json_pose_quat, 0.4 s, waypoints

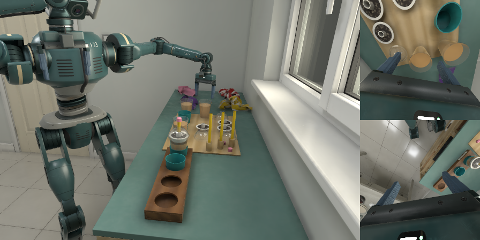R 349 -121 392, 0 0 -100, 0 100 0, 110. L 184 662 158, 0 0 -100, -97 -24 0, 95. Base. Camera 1137 -350 530, -71 61 -36, 65 76 1
{"right": {"position": [0.349, -0.121, 0.392], "rotation": [0.000, 0.000, -1.000, 0.000], "gripper": 0.110}, "left": {"position": [0.184, 0.662, 0.158], "rotation": [0.002, 0.788, -0.616, 0.000], "gripper": 0.095}, "base": [0.000, 0.000, 0.000]}

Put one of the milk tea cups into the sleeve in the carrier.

{"right": {"position": [0.350, -0.121, 0.392]}, "left": {"position": [0.165, 0.692, 0.157], "rotation": [0.000, 0.777, -0.630, -0.002]}}
